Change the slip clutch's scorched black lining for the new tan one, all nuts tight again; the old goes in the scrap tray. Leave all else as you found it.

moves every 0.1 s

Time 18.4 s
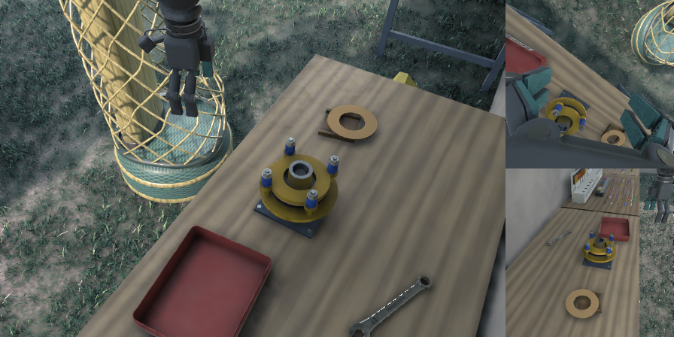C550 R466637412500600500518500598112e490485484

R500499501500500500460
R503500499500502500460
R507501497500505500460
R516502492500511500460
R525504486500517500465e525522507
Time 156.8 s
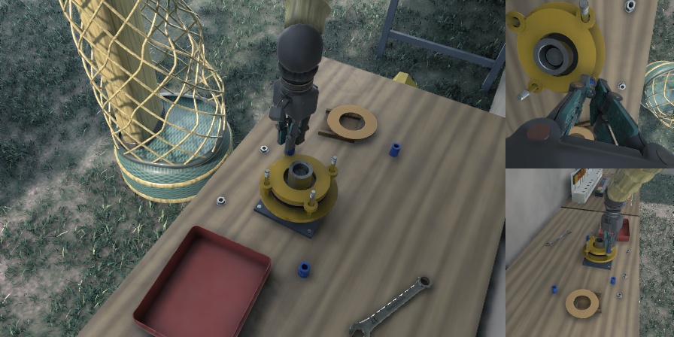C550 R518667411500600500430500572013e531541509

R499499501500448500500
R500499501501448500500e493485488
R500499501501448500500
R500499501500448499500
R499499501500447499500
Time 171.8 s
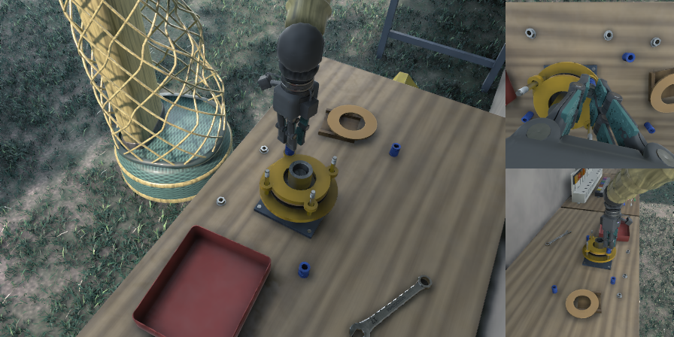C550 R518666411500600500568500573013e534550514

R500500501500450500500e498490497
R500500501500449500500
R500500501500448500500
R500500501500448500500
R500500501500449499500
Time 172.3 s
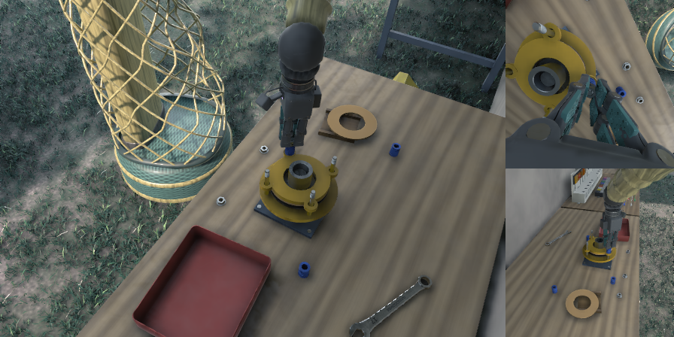C550 R518666411499600500480500598013e533545512

R500500501500449499500
R500500500500449500500
R500500501500449500500
R500500501500448499500
R500500500501448499500
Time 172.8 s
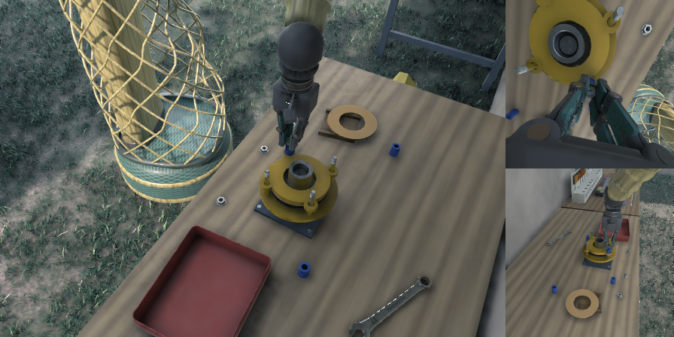C550 R518666411500600499408500540013e531540509

R500500500501447500500e493484488
R500500501500447500500
R500500501500447499500
R500500501501447499500
R500500501501447499500
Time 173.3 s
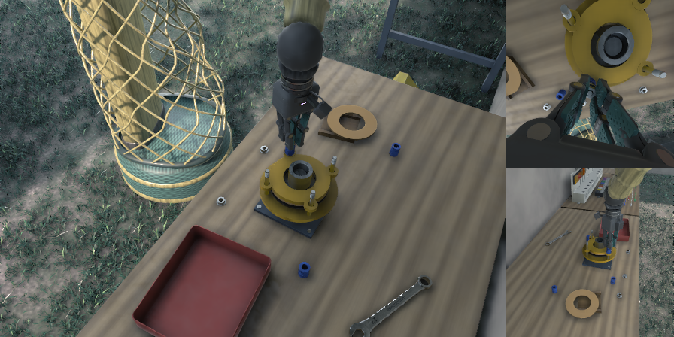C550 R518666411500600499411500455013e527532503

R500500501500447499500
R500500501501446499500
R500499501501446500500e486480480
R500499501501445500500
R500499501501444499500
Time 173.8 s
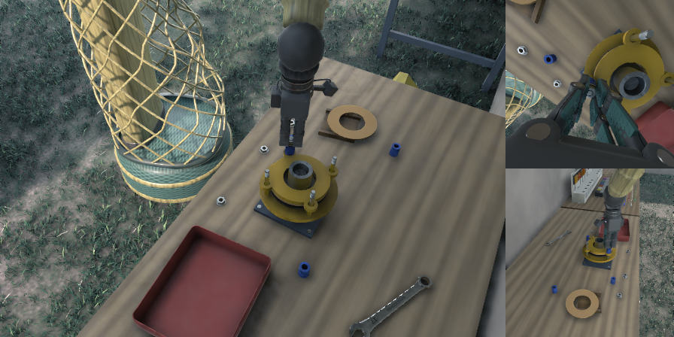C550 R518666411500600500501500400013e521522495

R500499501501443499500
R500499501501442499500
R500499501501442499500
R500499501501449499500
R501499501501470500500
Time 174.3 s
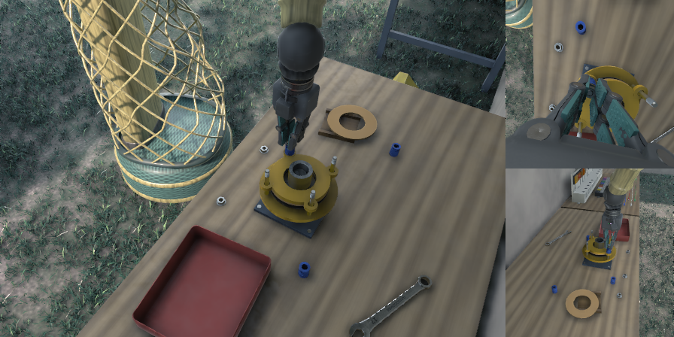C550 R518666411500600500581500441013e511512483

hold
hold
R500499501500500499512
R500499501
R500499501500501500500
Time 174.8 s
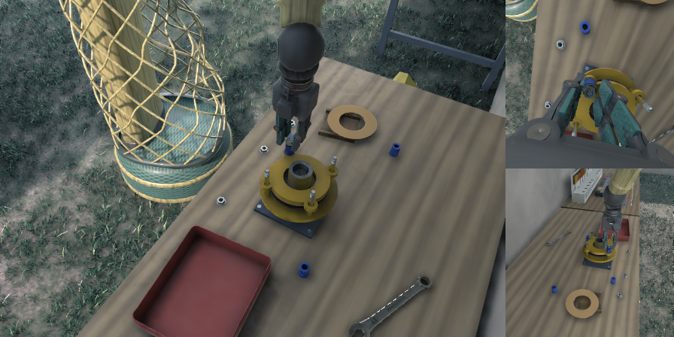C550 R518666411500600500586500449025e510511482

hold
R500500500500501500500
R499500500500518500500
R499500500500541500500e515512517
R500500501500554500500
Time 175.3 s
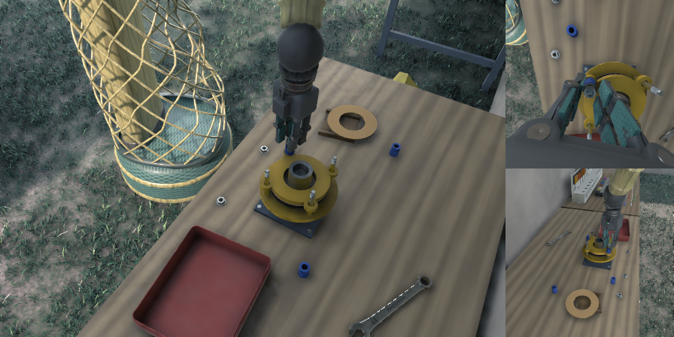C550 R518666411500600501559500420025e513514485

R501499501500558500500
R500499501500558501500
R500500500500557501500e517520521
R500500500500555500500
R500500500500554500500
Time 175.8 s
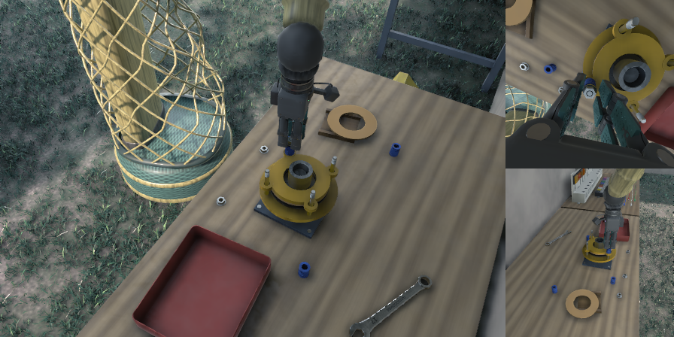C550 R518666411501600501459501409025e523525497

R499500501500553500500
R500500501499553500500
R500499501499554501500
R500499501500554501500
R500500500500553500500
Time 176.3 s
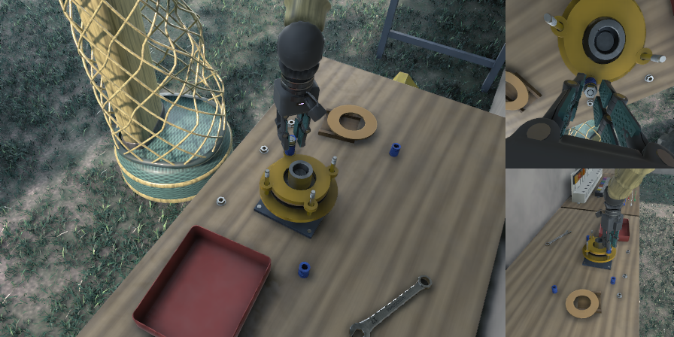C550 R518666411500600500403500475025e529534506

R500500499500553500500
R499500501500553500500
R500499501500553500500
R500500501500551500500
R500500500500551501500
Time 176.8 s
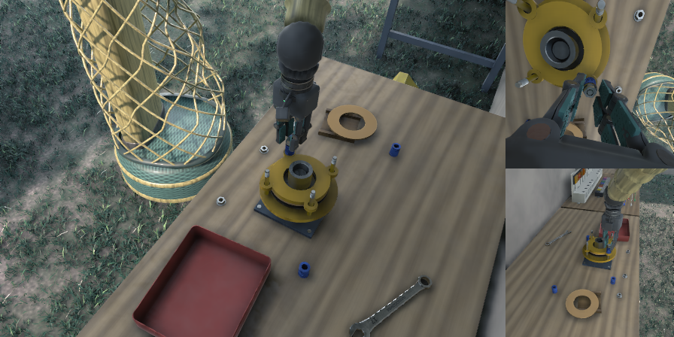C550 R518666411500600500431500573025e532541510

R499500500500551501500
R500500500500551500500
R500499500500551500500
R500499501500551501500
R500500501500551501500
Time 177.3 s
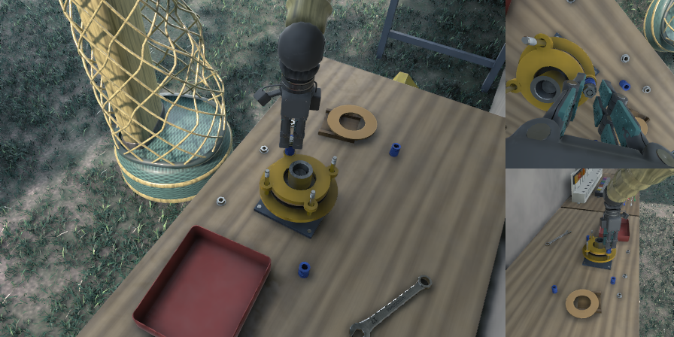C550 R518666411499600500510500600025e534547513

R500500501500551500500
R499499500499551500500
R499500500500551500500
R500500501500543500475
R500500500500523500500
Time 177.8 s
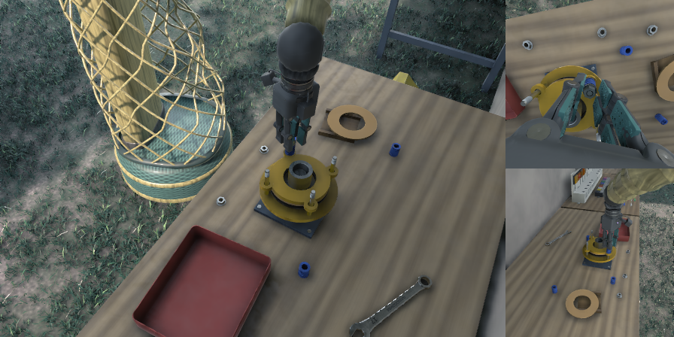C550 R518666411500600500587500550019e534551515

R500499500500507500500
hold
R500499501500492500500
R500499501500472500500
R500499501500456500500
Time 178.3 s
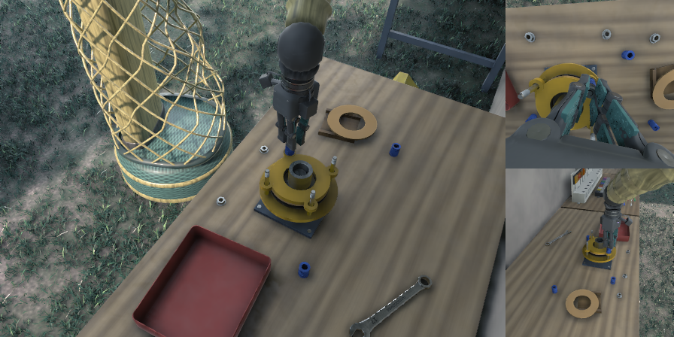C550 R518666411500600500578500563013e534550515

R500499501500450500500
R500499501500449500500
R500499501500449500500
R500499501500449500500e496488492
R500499500500449500500
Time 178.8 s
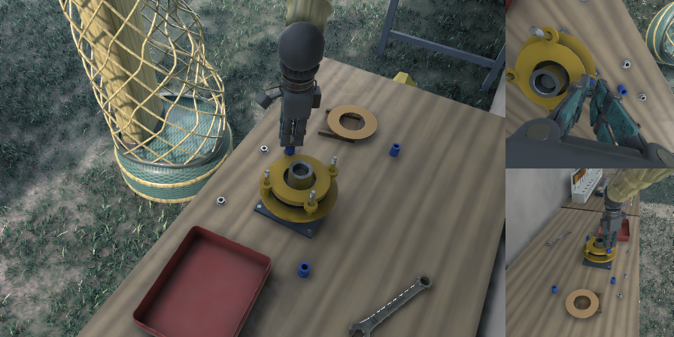C550 R518666411499600499486501599013e533546513

R500499500501449499500
R500499501501449499500
R500499501500449500500
R500499501500449500500
R500499501500448499500
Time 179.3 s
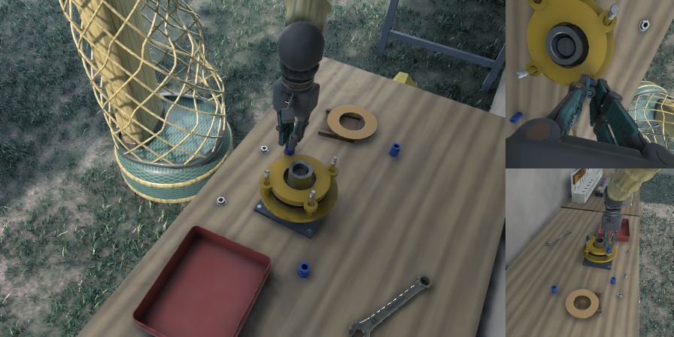C550 R518666411500600499416500554013e531540509

R500499501500447499500
R500499501500447499500
R500499501500447499500
R500499501501447500500
R500499501501446500500
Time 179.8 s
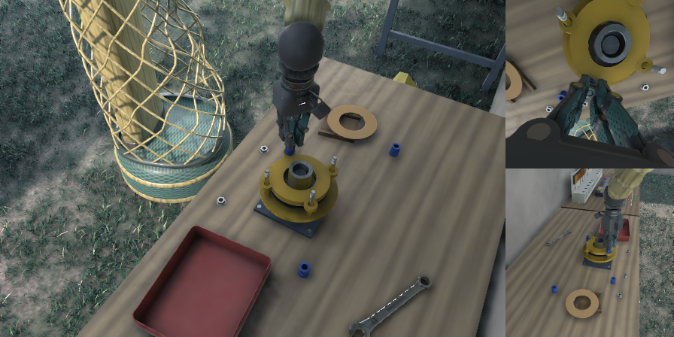C550 R518666411500600499413500451013e528533505

R500499501501446499500
R500499501501447499500
R500499501501447499500e487480481
R500499501501446499500
R500499501501444499500
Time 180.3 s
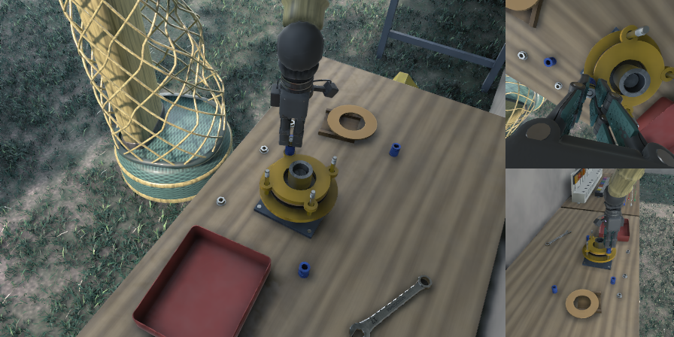C550 R518666411500600500494500400013e523524497

R500499501501443499500
R500499501501442499500e480478475
R500499501501441500500
R500499501501444500500
R500499501501464499500
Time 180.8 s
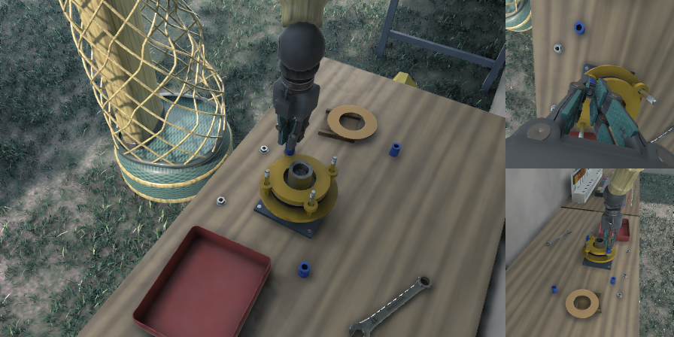C550 R518666411500600500583500444013e513514486

R500499501501486499500
hold
R501499501500500500500
R501499501500500500512
hold
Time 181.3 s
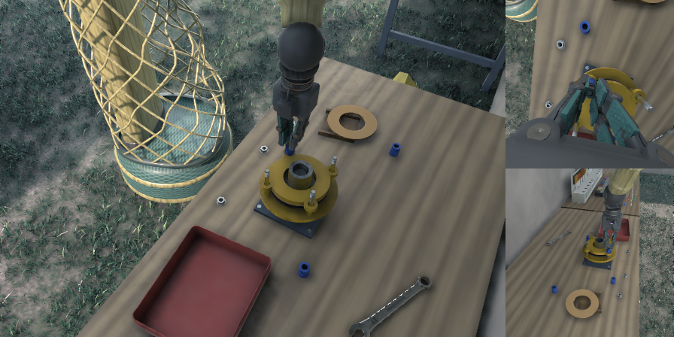C550 R518666411500600500586500448021e511513484

hold
hold
R499500501500503500500
R499500501500522500500e507506507
R500499500500544500500
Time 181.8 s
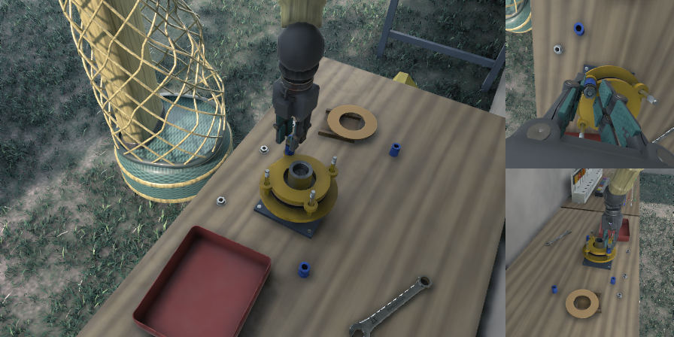C550 R518666411500600501572500431025e513513485

R500499500500556500500
R500500501500558501500
R500500501500558501500
R500500500500557500500e514518519
R500500500499555500500
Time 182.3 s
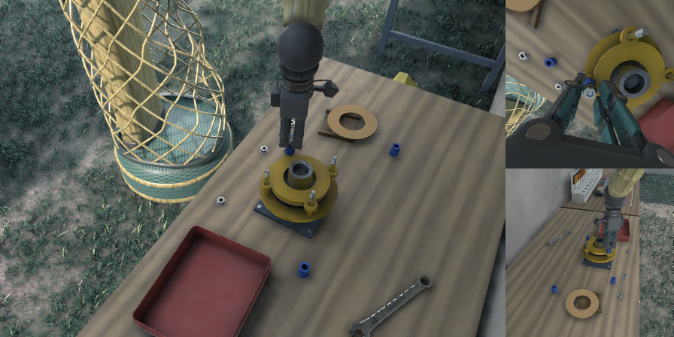C550 R518666411501600500474501403025e523524497

R499500500500554500500
R500499501500553500500
R500499501500553501500
R500500501500553501500e508514512
R500500501500553500500
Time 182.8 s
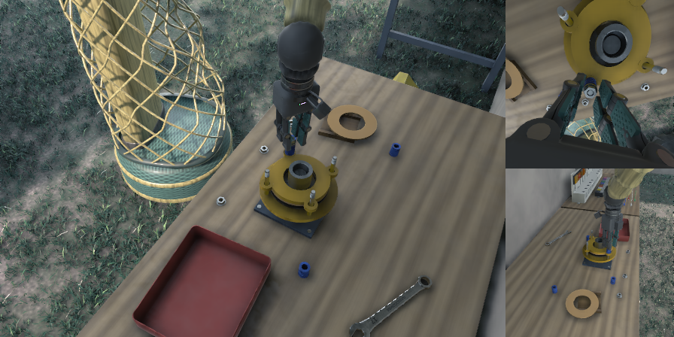C550 R518666411500600500405500469025e528534505

R500499500499553500500
R499500500500553501500
R500500501500553500500
R500500500500553500500
R499500500500552500500
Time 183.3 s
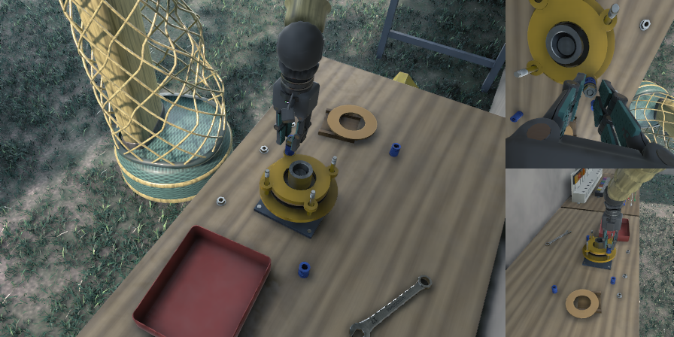C550 R518666411500600500422500562025e532541510

R500499500500551501500
R500500501500550501500
R500500501499551500500
R500499500499551500500
R499499500500551500500
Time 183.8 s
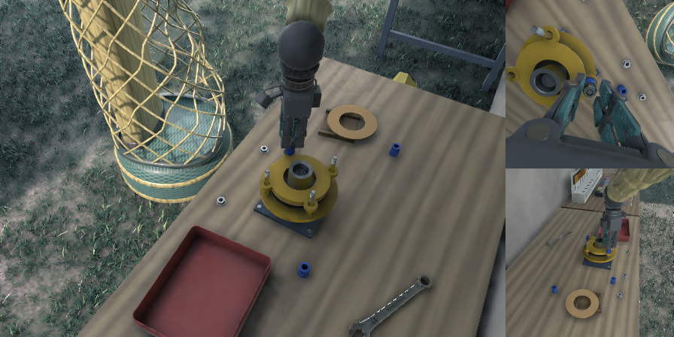C550 R518665411500600499495501600025e533546513

R500500500500551500500
R500500501500551500500
R500500501500551500500
R500500501500551500500
R500500500500539500475
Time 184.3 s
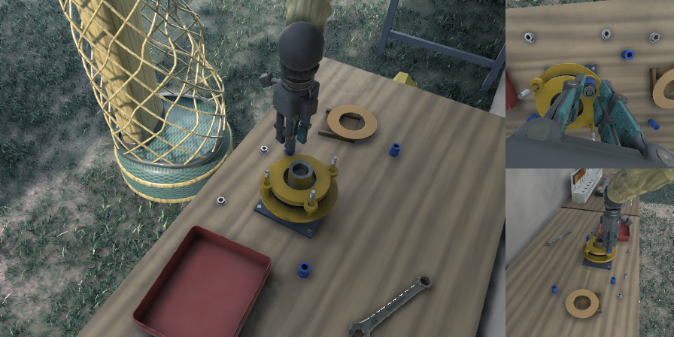C550 R518666411500600500578500562025e534550515

R500499500500519500500
hold
hold
R500500501500488500500
R500500501500468500500
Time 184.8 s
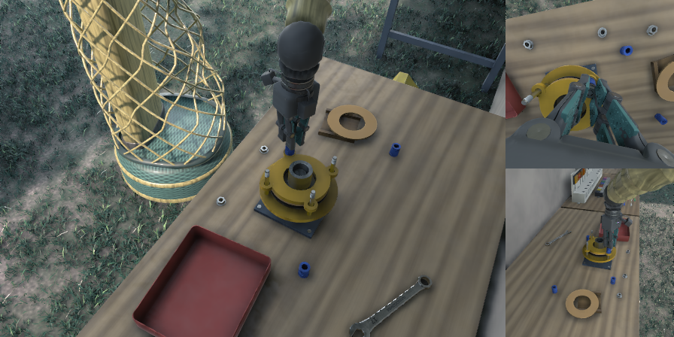C550 R518665411500600500584500554013e535550515

R500500501501454500500
R500500501500450500500
R500500501500449500500
R500500501500449500500
R500500501500449500500
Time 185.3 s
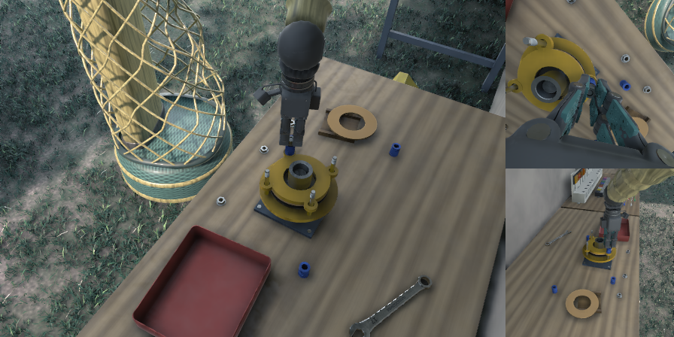C550 R518665411499600499510501599013e534547514

R500500500501449500500
R500500500501449500500
R500500501500449499500
R500500501500449499500
R500500501500449500500
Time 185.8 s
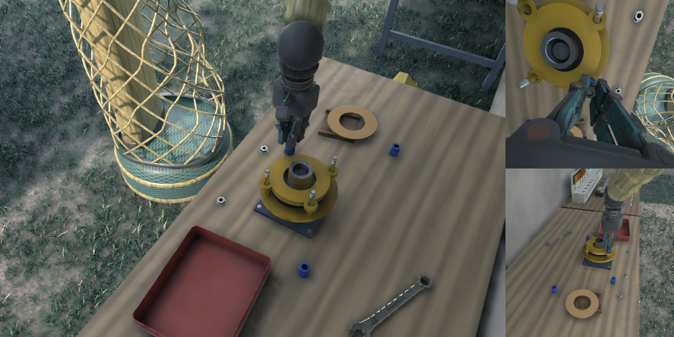C550 R518665411500600499425500566013e532542511

R500500501500448500500e495487491
R500500501501447500500
R500500500501447500500
R500500501500447499500
R500500501500446499500
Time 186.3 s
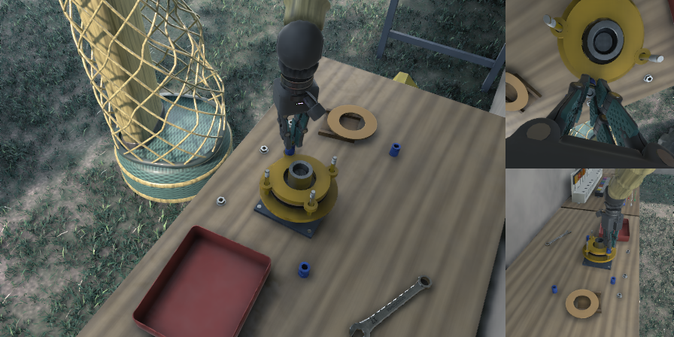C550 R518665411500600499406500465013e529535506

R500500501501446500500
R500500501501447500500
R500500501501447500500e489481484
R500500501501447499500
R500500501501445499500
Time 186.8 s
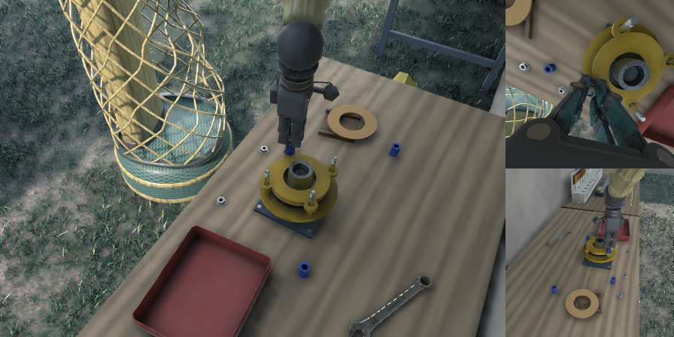C550 R518665411500600500478500403013e524526499

R500499501501444500500
R500499501501444500500
R500499501501444499500
R500499501500443499500
R500499501500446499500e479480476
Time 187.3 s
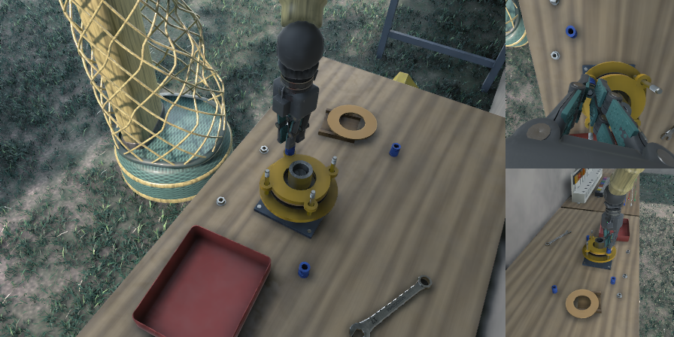C550 R518665411500600500573500432013e516516489

R501497501500465500500
R500496501
R500496501
hold
hold
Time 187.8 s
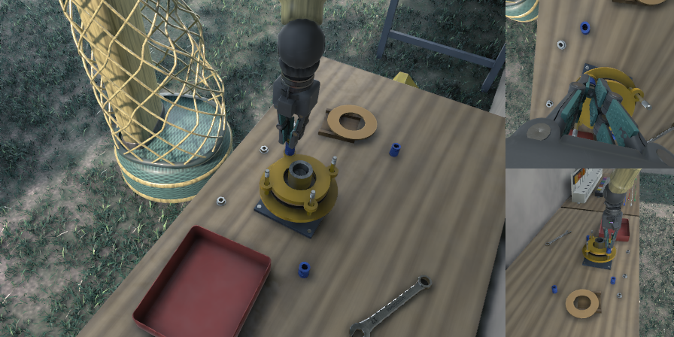C550 R518664411500600500586500448013e512512485

hold
R500493500500501500500
R500487501500503500500
R499481506500510500500
R498480512500517500500
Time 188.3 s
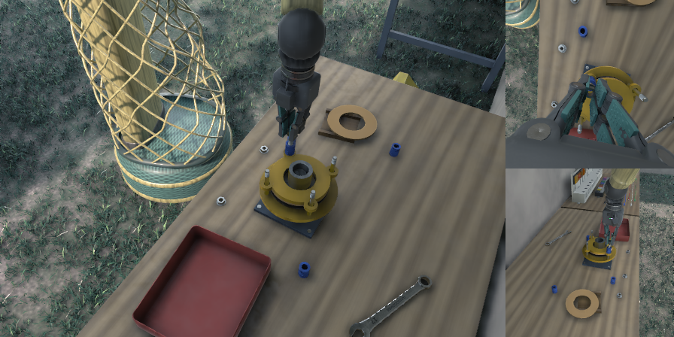C550 R517658412500600501580500440013e512510489

R496488522500522500500
R495501531500526501500
R494513536500529501500
R494520536500531500500
R494526533500531500500
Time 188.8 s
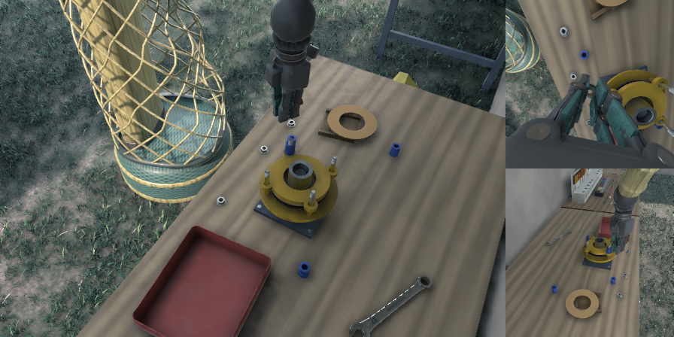C550 R515661427500600500545500411013e518510502

R493530530501531500500e512517510
R494532530501532500500e511518507
R495532529500532500500e511518507
R495531529500532500500e510519507
R495532527500531500500e510520505
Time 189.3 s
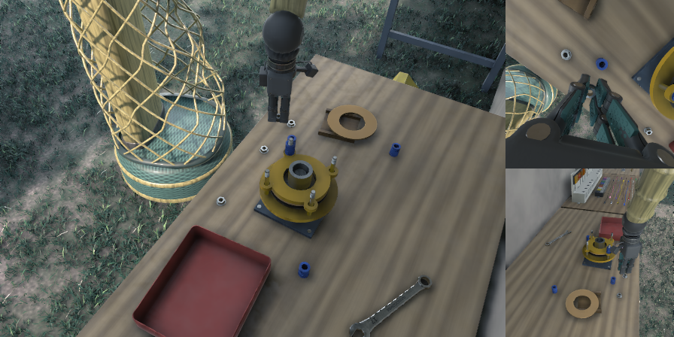C550 R512680444501600500481500402013e524520507

R496535520500531500500e509524499
R497537513500530500500e508527492
R499533506500525500500
R500524502500518500500
R500516501500510500500
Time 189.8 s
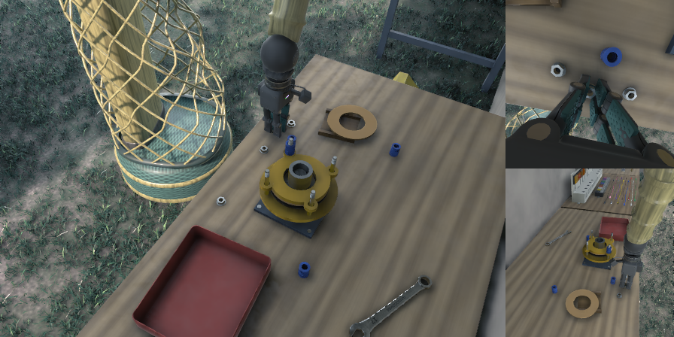C550 R512697449500600500440500420013e528533505

R500509501
R500504500
hold
hold
hold
R500500500500500500519
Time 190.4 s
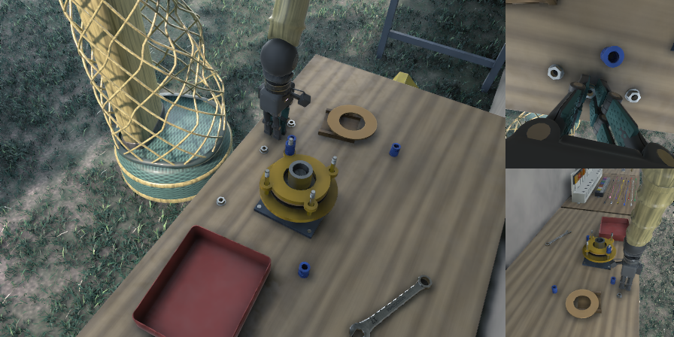C550 R511699449500600500439500421013e529535504

hold
hold
hold
R500499501
hold
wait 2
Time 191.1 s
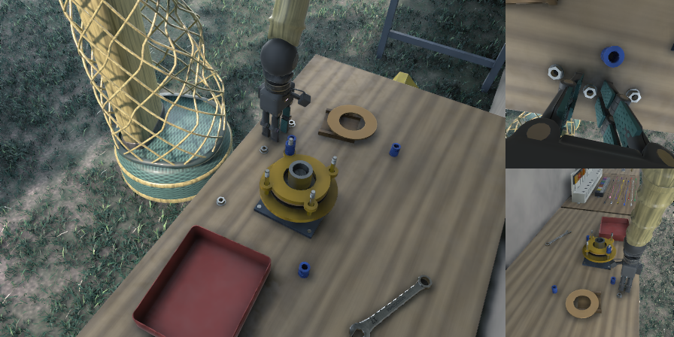C550 R512699449500600500439500421032e529535504

R500494500500502500500
R500487500500505500500
R500477499500514500500
R500470498500523500504
R501466492500529500500
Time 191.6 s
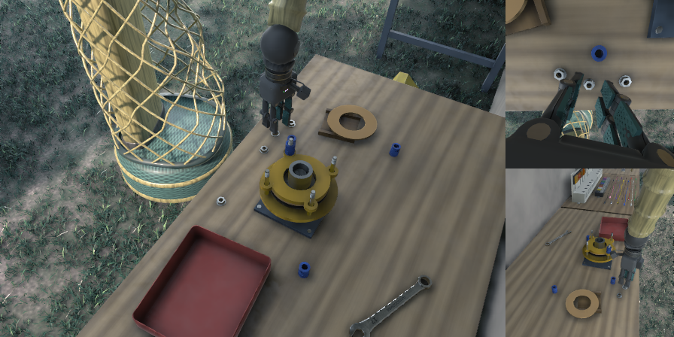C550 R512688448501600500421501439036e527528506

R502468485500531500500
R504470480500531501500
R504473476500530501500
R504473475500530500500
R504473476500531500500
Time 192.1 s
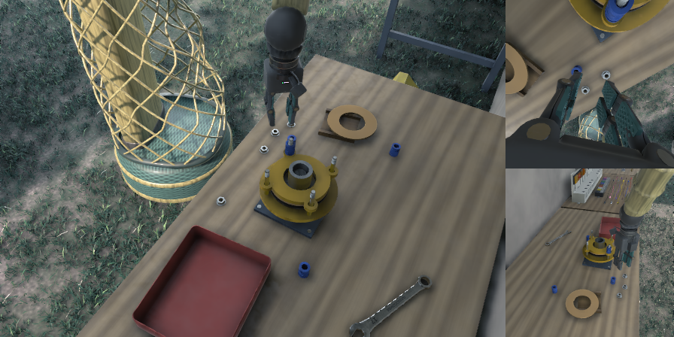C550 R513672436501600500400501491036e526521511

R504473476500531500500
R505474475500531501500
R505477472500531501500
R505481470499531500500
R506487468499531500500
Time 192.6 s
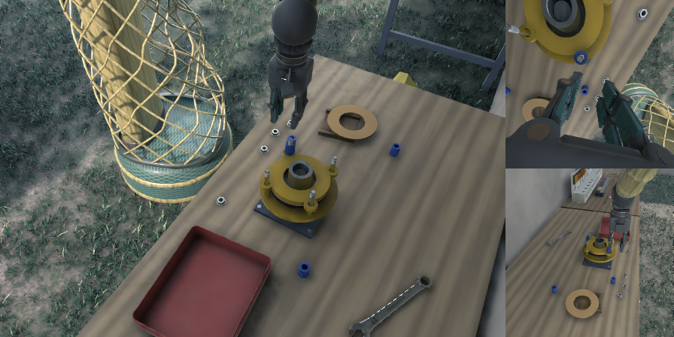C550 R516660421500600499412500547036e527523513

R506494468500530500500
R504505473500527500500
R503514480500523500500
R501517490499518500500e503516490
R500514498499512500500
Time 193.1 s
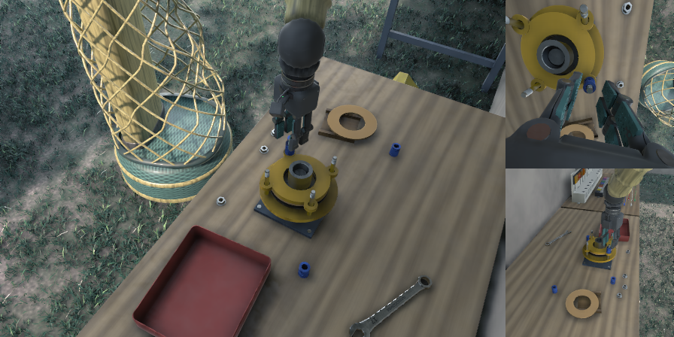C550 R518665411499600500440500580036e529533506

R500507501499506500500
hold
hold
hold
R500502500
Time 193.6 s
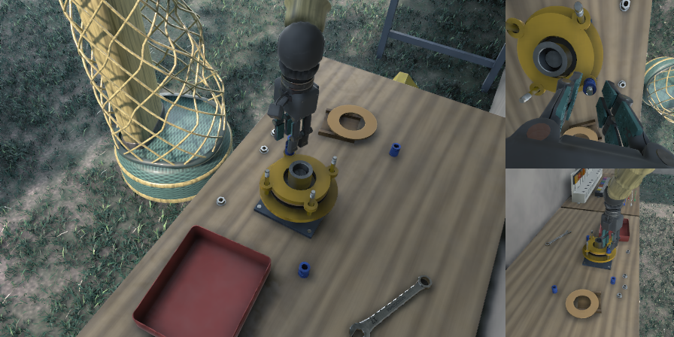C550 R518666411499600499442500582036e529535506

R500505500
R500509500
R500511500
R500509501
R500505501
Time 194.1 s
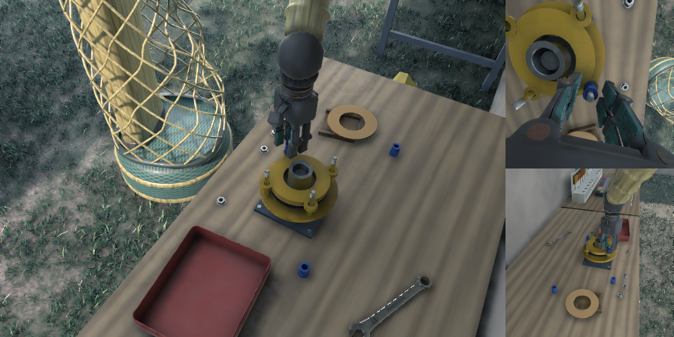C550 R518671410499600499442500581036e529538504

R499502501
R499501501
hold
R500500501500500500464
hold
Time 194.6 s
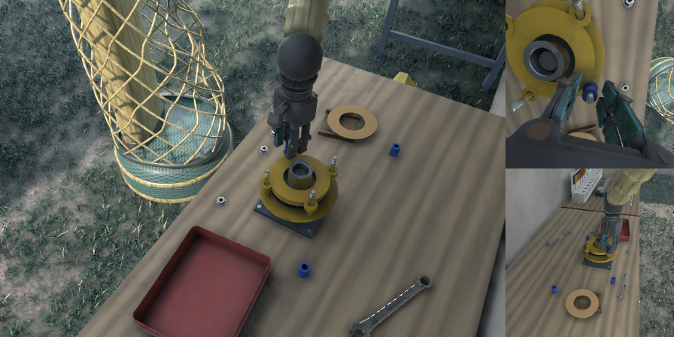C550 R518671411499600499442500581031e530538504

hold
R500499500
hold
hold
hold
R500493501
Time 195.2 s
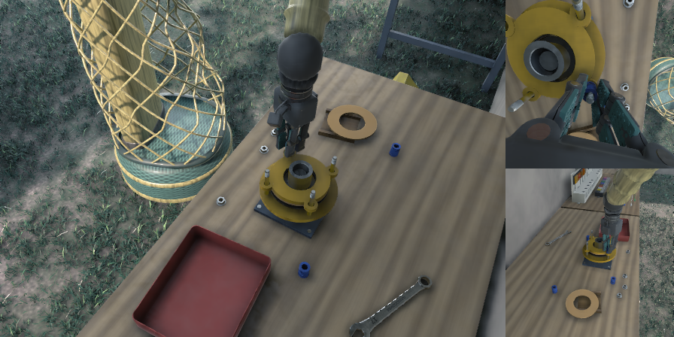C550 R518671410499600499442500581019e529538504

R500486501
R500477501
R500470501
R502467502500502500500
R504470506501505500500
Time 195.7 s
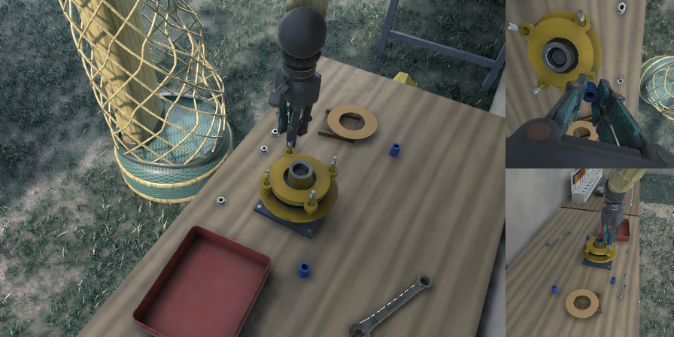C550 R518659411500600499443501582019e528531508

R510480514500506500500
R517493522500507500500
R524508530500509500500
R526521533500511500500
R523534530500512500500
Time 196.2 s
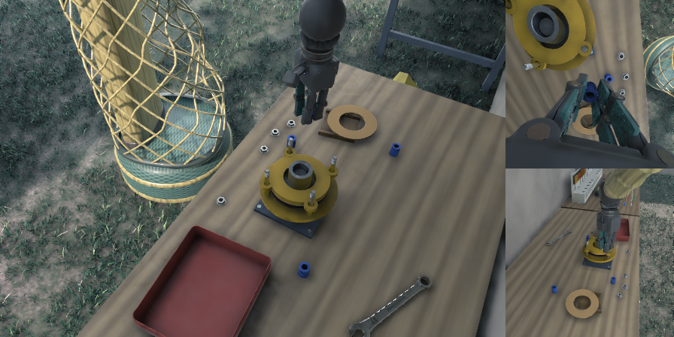C550 R529660425500600499458501591019e531532522

R518542524500512500500
R515546520500512500500
R513547517500512500500e506528501
R511547515500512499500e505528498
R508544511500511499500
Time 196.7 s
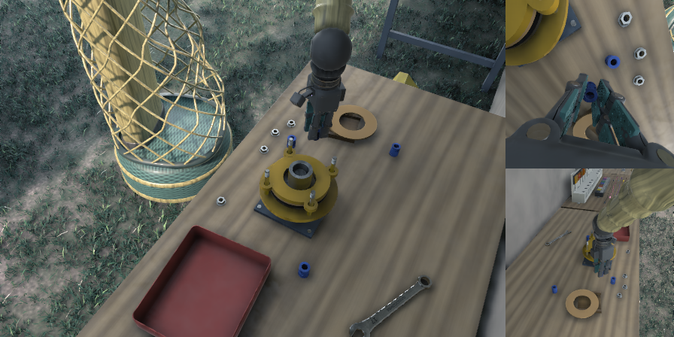C550 R537685434499600500480500598019e535548526

R504534506500508499500
R501524503500506500500
R500515501
R500509500
R500504500
